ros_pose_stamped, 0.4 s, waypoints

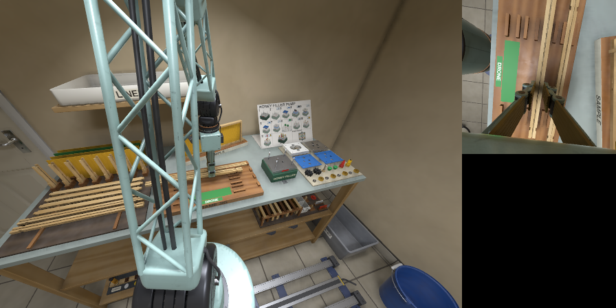R -102 -450 89, 4 0 -100, -2 -100 0, 21. Base. Head -106 37. Camera -44 126 629, -22 -77 -60, -96 27 0
pose: {position: {x: -0.1016, y: -0.4504, z: 0.0890}, orientation: {x: -1.000, y: 0.008, z: -0.018, w: 0.002}}
gripper: {position: 0.0210}
base: {forward: 0.0000, left: 0.0000, turn_left: 0.000}
head: {pan: -1.846, tilt: 0.647}

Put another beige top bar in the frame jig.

pose: {position: {x: -0.1479, y: -0.4605, z: 0.0801}, orientation: {x: -1.000, y: 0.008, z: -0.002, w: 0.002}}
gripper: {position: 0.0104}
